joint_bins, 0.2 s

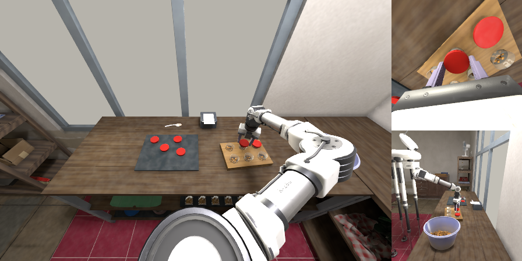R joints 65 100 -116 77 -73 68 -150, 759 -306 840, 0 0 -100, -40 -92 0, 57. Torso joints 662. Base. Head -1 45. Camera 251 -1 1456, 70 -1 -71, -1 -100 0

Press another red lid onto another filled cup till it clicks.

128 126 127 127 127 126 128 109 128 128 128 128 128 128
